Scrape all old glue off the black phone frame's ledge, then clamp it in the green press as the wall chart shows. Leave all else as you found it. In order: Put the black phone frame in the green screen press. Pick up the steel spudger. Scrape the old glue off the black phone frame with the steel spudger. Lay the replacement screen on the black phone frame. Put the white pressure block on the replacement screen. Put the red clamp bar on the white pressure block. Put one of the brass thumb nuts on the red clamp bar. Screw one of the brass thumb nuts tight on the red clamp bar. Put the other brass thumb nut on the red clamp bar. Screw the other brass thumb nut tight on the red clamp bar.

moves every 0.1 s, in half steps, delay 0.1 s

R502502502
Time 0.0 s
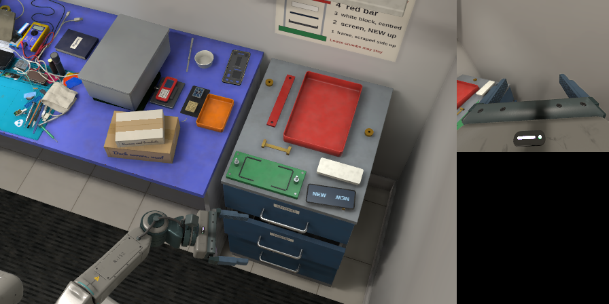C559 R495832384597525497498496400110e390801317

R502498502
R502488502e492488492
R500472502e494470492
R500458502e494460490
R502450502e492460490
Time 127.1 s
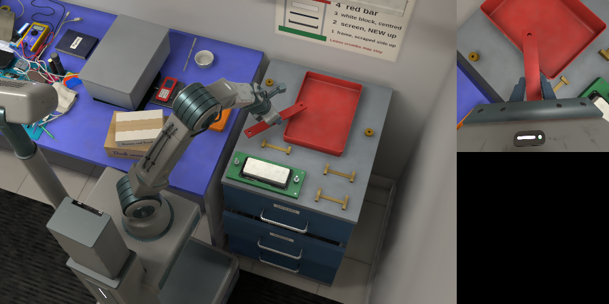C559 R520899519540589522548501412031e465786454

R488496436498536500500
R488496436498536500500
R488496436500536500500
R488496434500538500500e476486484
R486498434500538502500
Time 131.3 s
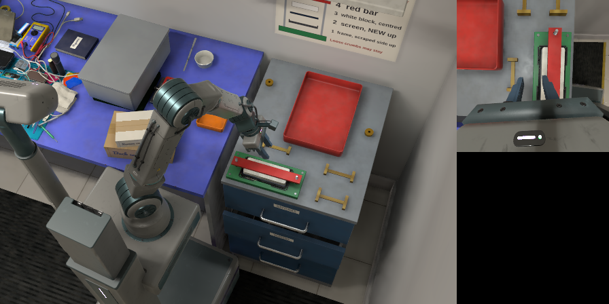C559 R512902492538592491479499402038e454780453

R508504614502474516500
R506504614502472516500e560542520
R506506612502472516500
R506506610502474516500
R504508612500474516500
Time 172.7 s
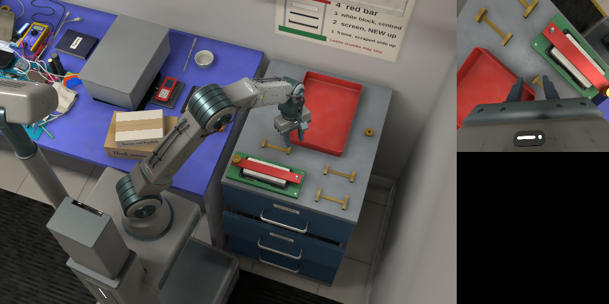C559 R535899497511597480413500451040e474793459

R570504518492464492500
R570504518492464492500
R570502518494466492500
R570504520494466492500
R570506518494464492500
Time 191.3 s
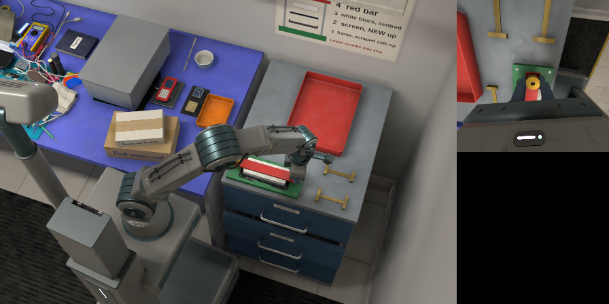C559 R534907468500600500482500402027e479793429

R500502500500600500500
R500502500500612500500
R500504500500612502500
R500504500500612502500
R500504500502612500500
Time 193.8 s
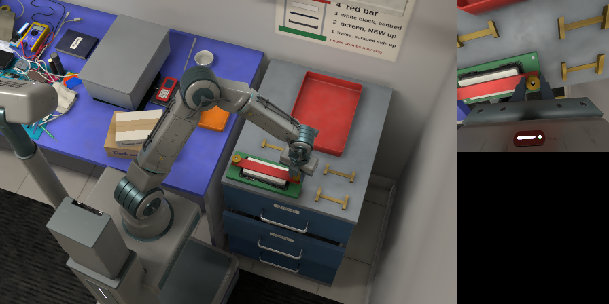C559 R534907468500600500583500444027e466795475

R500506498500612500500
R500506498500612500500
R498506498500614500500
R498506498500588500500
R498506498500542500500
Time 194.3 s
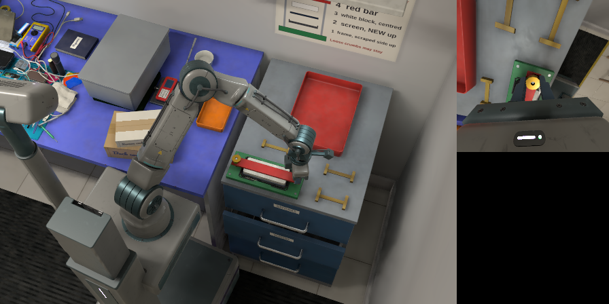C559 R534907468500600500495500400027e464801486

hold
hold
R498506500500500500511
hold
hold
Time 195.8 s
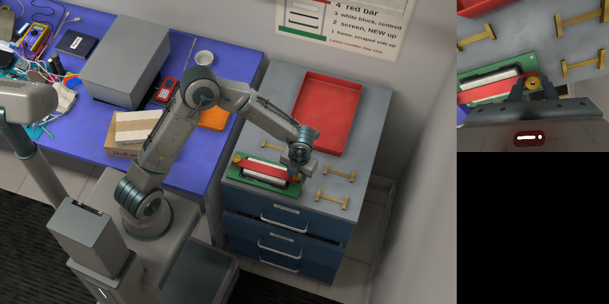C559 R534907468500600500590500456038e466796476

R500502500500388500500
R500502500500388500500
R500502500500388500500
R500502500500388500500e510488454
R500502500500388500500
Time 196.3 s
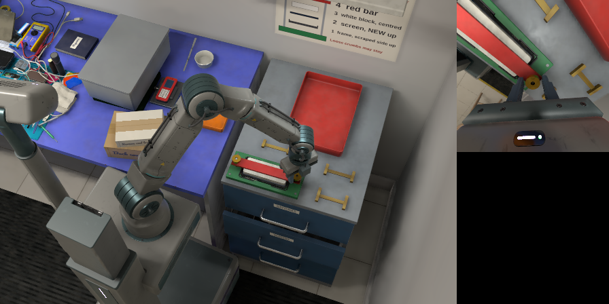C559 R534907468500600500583500556038e468792466

R500500498500388500500
R500502500500388500500
R500502500500390500500
R500502500500390500500
R500500500500388500500
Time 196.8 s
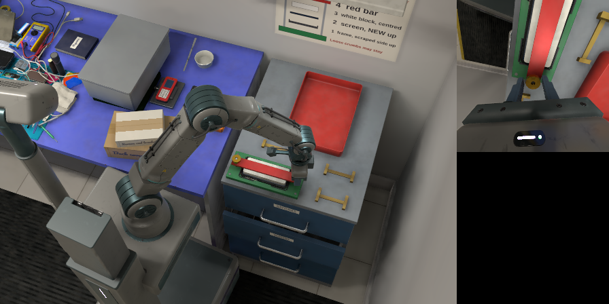C559 R534907468500600500493500600038e471790455

R500502500500388498500
R500502500500388498500
R500502500500388500500
R500502500500388500500
R500502498500388500500
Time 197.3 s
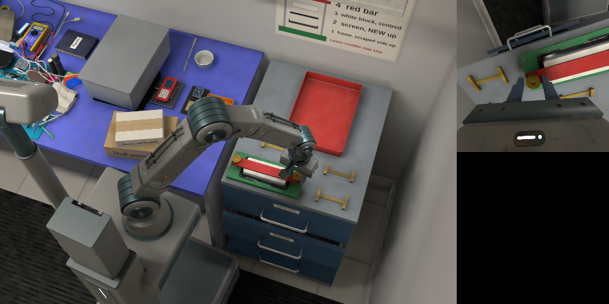C559 R534907468500600500410500544038e473790446

R500502500498388500500
R500502500500388498500
R500502500500388498500
R500500498500388498500
R500502500500388500500
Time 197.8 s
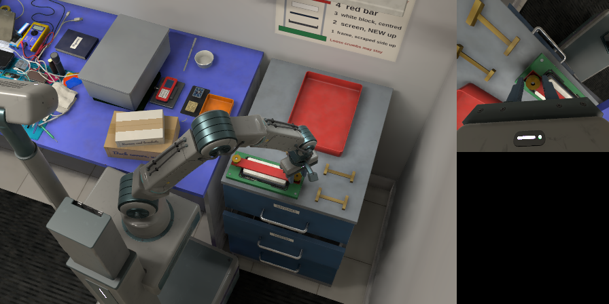C559 R534907468500600500417500444038e476791438

R500502500500388500500
R500502500500396498500
R500502500500436498500
R500502500500476500500
R500502502
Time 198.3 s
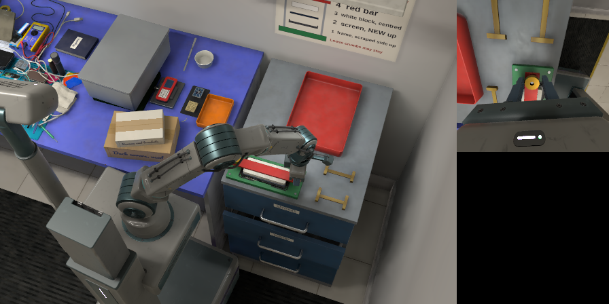C559 R534907468500600500484500401038e478793429

R500502500500502500462
hold
hold
hold
R500502498500508500500
R500502498500546500500
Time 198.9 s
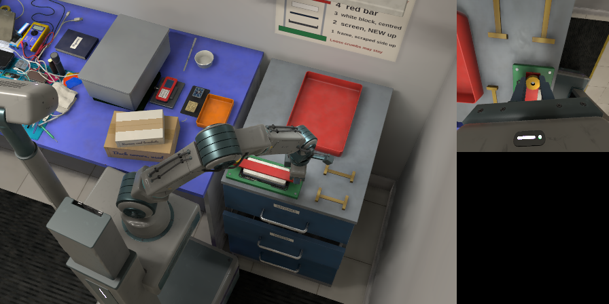C559 R534907468500600500484500401027e478793429

R498502500500588502500
R498502500500608502500
R500502500500612502500
R500504500500612502500
R500504500500612502500
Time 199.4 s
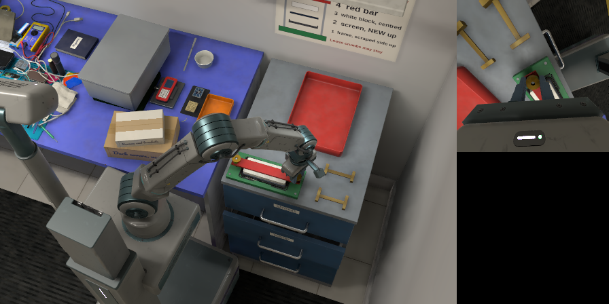C559 R534907468500600500428500431027e476791436

R500504502502612502500
R502504502502612502500
R502504502502612502500
R502504502500612500500
R502504502500612500500
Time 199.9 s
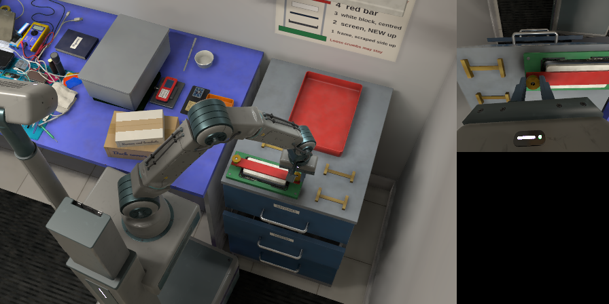C559 R534907467500600500408500538027e473790446

R504504502502612502500e494502524
R504504500502612502500
R504504500502612500500
R504504500502612500500
R504504500502612500500
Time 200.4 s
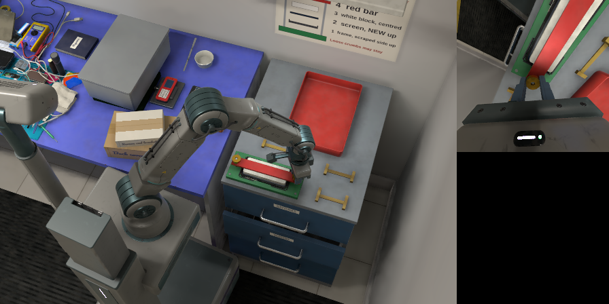C559 R534907468500600500486500599027e471790454

R504504500502612500500
R504504498502612500500
R504504498502612500500
R504504498500612500500
R504504498500612500500
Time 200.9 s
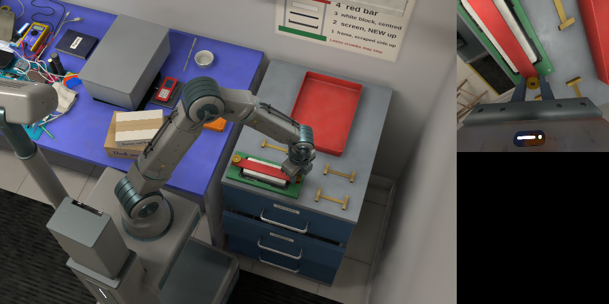C559 R534907468500600500579500562027e468791464

R502504496500614500500
R502504496500614500500
R502504496500612500500
R500504496500612500500
R500506496500612500500
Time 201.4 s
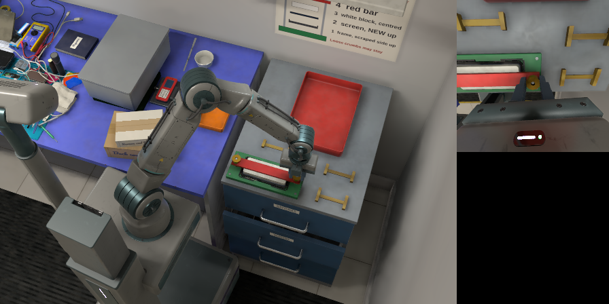C559 R534907468500600500593500462027e466795474

R500506496500612500500
R498506496500612500500
R498506498500612500500
R498506498500604500500
R498506498500566500500
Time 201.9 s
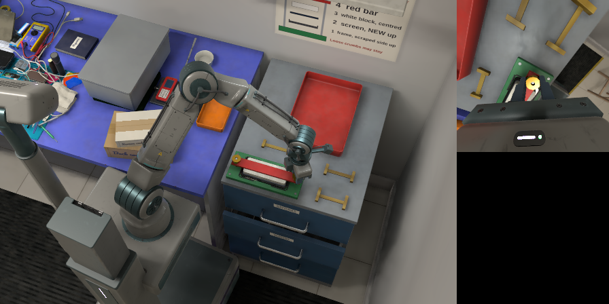C559 R535907468500600500514500401027e464801485

hold
R498506500
hold
R498506500500500500511
hold
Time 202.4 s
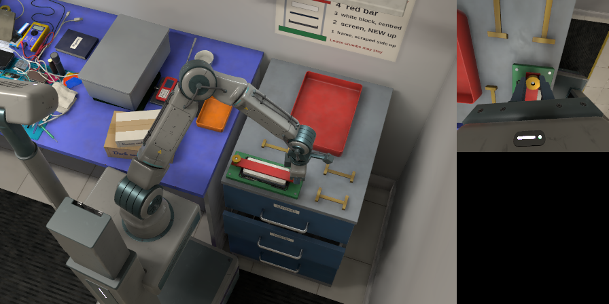C559 R535907468500600500484500401027e463803488

hold
hold
R500502498500492500500
R500502498500452500500
R500502500500412500500
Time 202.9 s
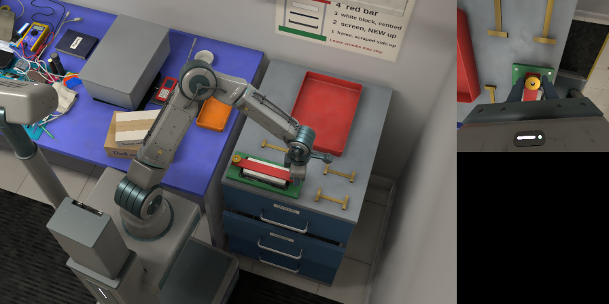C559 R534907468500600500490500400038e463803488

R500500500500392500500
R500500500500388500500e510472452
R500502500500388500500
R500502500500388500500
R500502500500388500500
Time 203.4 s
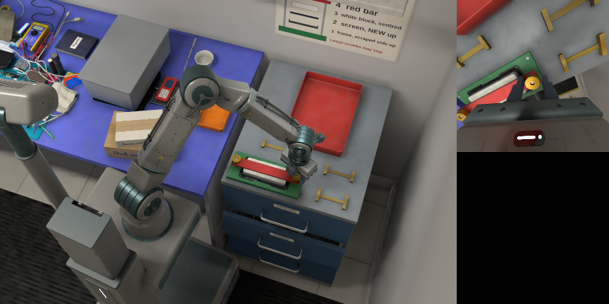C559 R534907468500600500579500438038e465796477

R500500500500388500500
R500500500500388500500
R500502500500388500500
R500502500500388500500
R500502500500388500500
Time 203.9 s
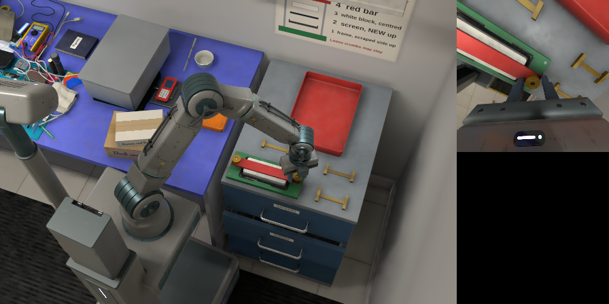C559 R534907468500600500593500538038e468792467

R500502500500388500500
R500502498500388498500
R500502500500388498500
R500502500500388500500
R500502500498388500500
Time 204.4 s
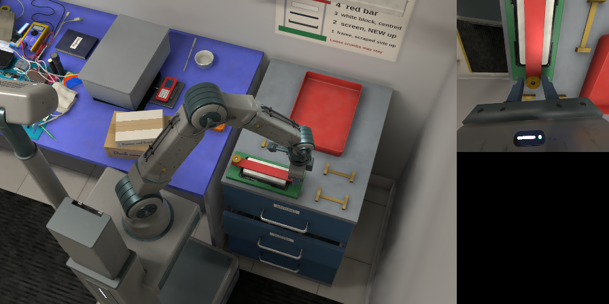C559 R534907468500600500524500597038e470790458

R500500500500388500500
R500500500500388500500
R500502498500390500500
R500502500500390498500
R500502500500388498500
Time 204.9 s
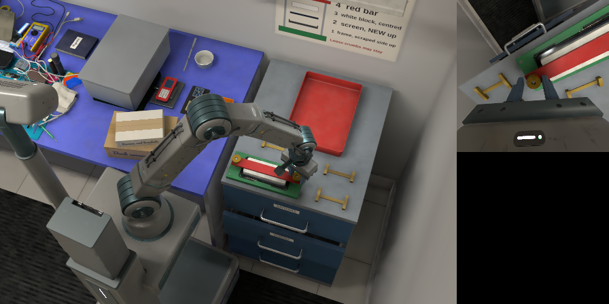C559 R534907468500600500422500562038e473790449

R500502500498388500500
R500502500498388500500
R500502500500388500500
R500502500500388500500e512504458
R500502500500388498500
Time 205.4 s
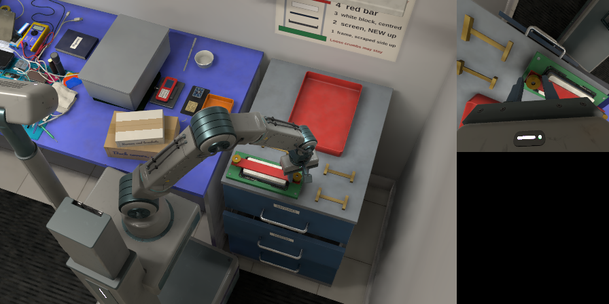C559 R534907468500600500407500463038e475791440

R500502500500388498500
R498502500500388500500
R500502500500396500500
R502502500500436500500
R500502500500476500500
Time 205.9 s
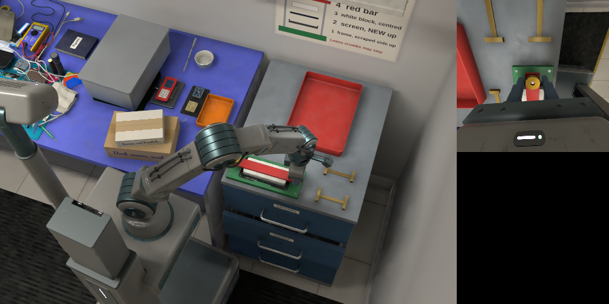C559 R534907468500600500480500402038e478793430

hold
R500502498500502500462
hold
hold
R500502498500500500500
R500502498500508500500
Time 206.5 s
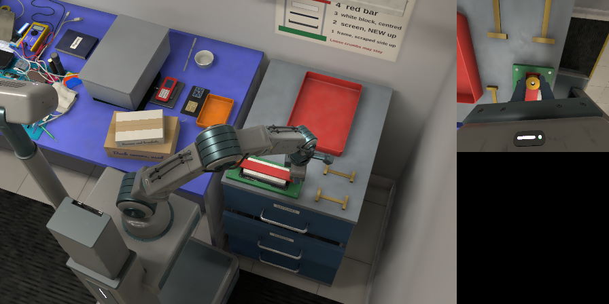C559 R534907468500600500484500401027e479793429

R500502498500546500500
R500502500500588500500
R500502500500608500500
R500502500500612500500
R500502500500612502500
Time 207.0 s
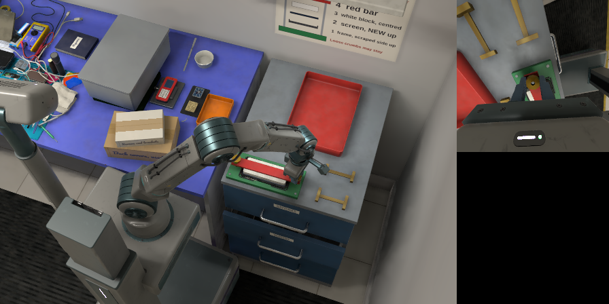C559 R534907468500600500435500424027e477791434

R500502500502612502500
R500504502502612500500
R502504502500612500500
R502504502500612502500
R502504502502612502500
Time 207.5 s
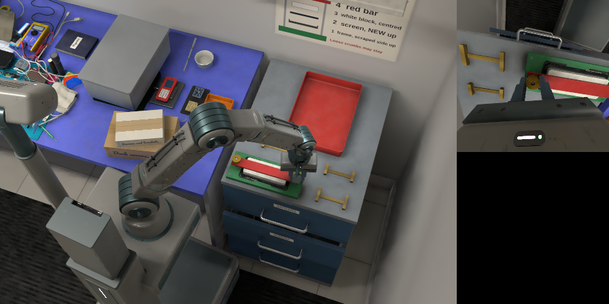C559 R534907467500600500402500518027e474790444

R504504502502612500500
R504504502502612500500
R504504500502612500500
R504504500502612500500
R504504500502612500500
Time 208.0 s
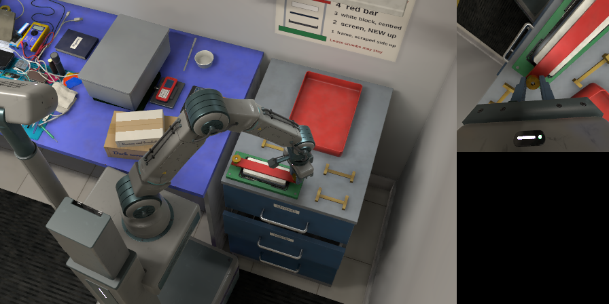C559 R534907468500600500466500594027e471790453

R504504500502612500500
R504504500502612500500
R504504498502612500500e494506526
R504504498502612500500
R504504498502614500500
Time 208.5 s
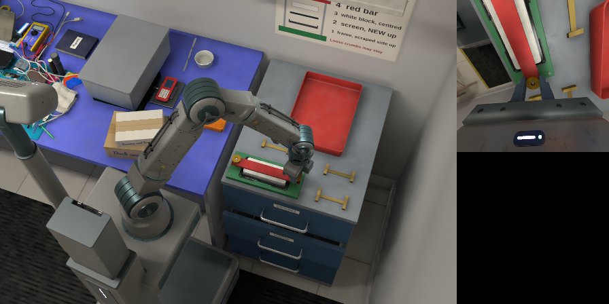C559 R534907468500600500564501577027e469791462

R504504498500614500500
R502504496500612500500
R502504496500612500500
R502504496500612500500
R500504496500612500500
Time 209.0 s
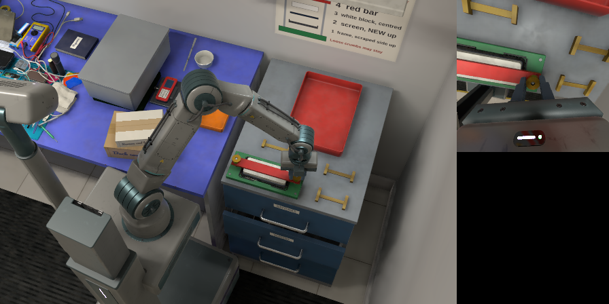C559 R534907468500600500598500482027e467794472

R500504496500612500500
R500506496500612500500
R498506496500612500500
R498506498500612500500
R498506498500604500500
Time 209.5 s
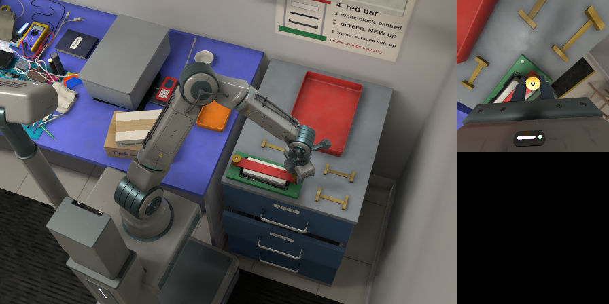C559 R535907468500600500534500406027e464799483

R498506498500566500500
R498506498500524500500
R498506500
hold
R498506500500500500511
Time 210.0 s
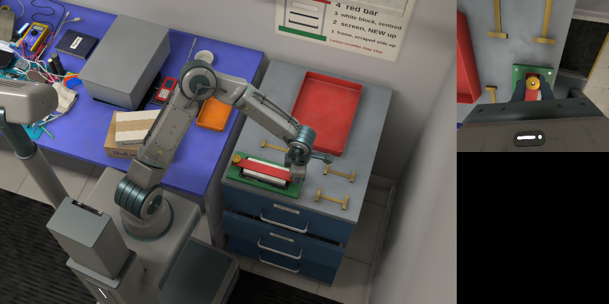C559 R535907468500600500484500401027e463803488

hold
R498504500
hold
R500502498500492500500
R500504500500456500500
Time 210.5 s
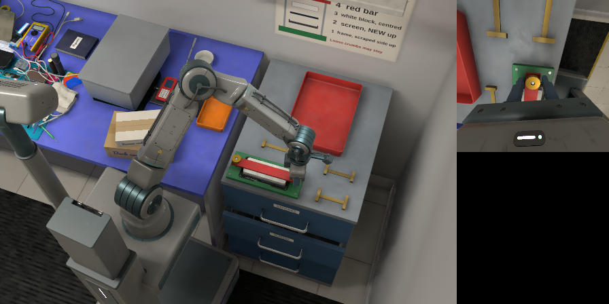C559 R534907468500600500484500401038e463803488

R500502500500416500500
R500500498500398500500
R500500498500396500500
R500502500500396500500
R500502500500394500500
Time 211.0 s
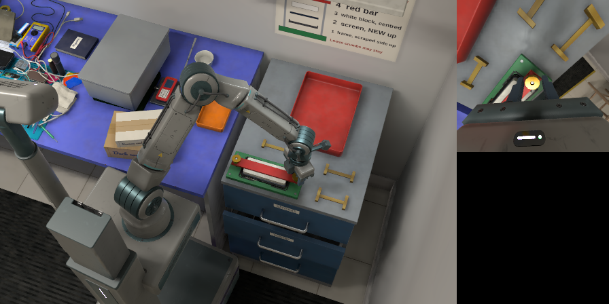C559 R534908468500600500552500415038e465798481

R500502500500394500500
R502500500500396500500
R500502500500396500500
R500502500500394500500
R500502500500394500500
